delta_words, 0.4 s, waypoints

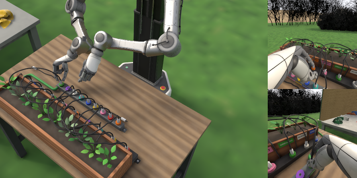R -401 1249 1115, -7 85 -52, -99 0 13, 7, tips 16 33 135, 17 66 136, 7 46 79, -11 43 71. L -259 1128 1017, -55 83 -6, -4 4 100, 11, tips 15 -31 134, 17 -71 135, 7 -47 80, -11 -44 71. Base. Camera 1340, 1 77 64, 100 -2 0

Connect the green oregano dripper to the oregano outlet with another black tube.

R right 1 down 1 away 3 close 7t502509500i502489499m500500501r500500500 L right 0 close 1t500500500i500499500m500500500r500500500 B500500500
